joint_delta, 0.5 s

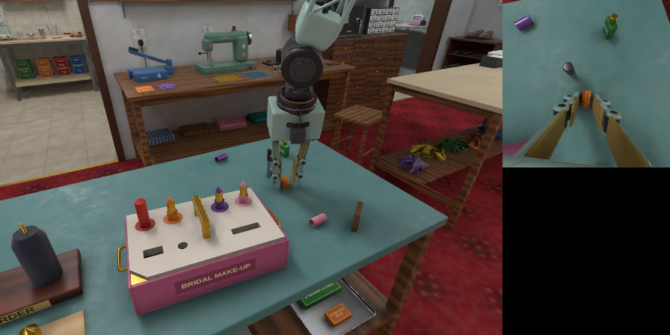R joints -26 57 100 -32 17 -101, 806 320 28, 19 -8 -98, -38 -92 0, 34. Torso joints 235. Camera 228 739 478, 76 -41 -50, -47 -88 0

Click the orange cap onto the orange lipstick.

R500499501498499502479
